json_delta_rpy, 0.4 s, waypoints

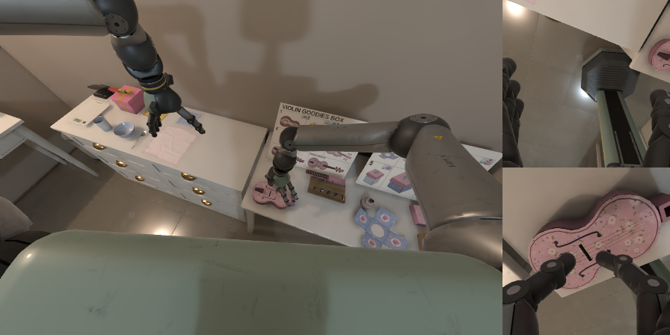R 444 -85 94, -1 3 -100, -67 -74 -2, 19, tips 0 -20 145, 23 102 129, 0 17 147, -23 98 134. L 494 264 394, 0 0 -100, 0 -100 0, 126, tips 0 76 145, 23 -74 147, 0 -74 147, -23 -74 147. Base. Camera 123 5 798, 51 3 -86, 6 -100 0

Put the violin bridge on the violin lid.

{"right": {"position": {"x": -2.1, "y": -89.7, "z": -4.4}, "rotation": {"roll": 1.5, "pitch": 2.2, "yaw": -40.9}, "grip": 0.11, "thumb": {"thumb_x": 0.0, "thumb_y": 3.3, "thumb_z": -1.1}, "index": {"index_x": 0.0, "index_y": -0.6, "index_z": 0.3}, "middle": {"middle_x": 0.0, "middle_y": -1.3, "middle_z": 0.1}, "ring": {"ring_x": 0.0, "ring_y": 4.7, "ring_z": -4.7}}, "left": {"position": {"x": 0.0, "y": -0.6, "z": 0.1}}}
